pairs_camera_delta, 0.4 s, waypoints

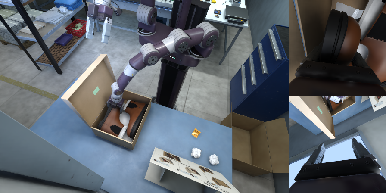R -207 -253 611, -24 92 30, 84 35 -42, 86. L -208 91 1003, -22 62 76, 93 36 -2, 82. Base. Camera 1727, 4 -59 -80

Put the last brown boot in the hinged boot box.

R: position x=-1 y=+1 z=+0 | L: position x=+0 y=+5 z=+17 rotation rx=-6.3 ry=-2.8 rz=+1.2 grip=-9 | base forward=+0 left=+0 turn_left=+0.0
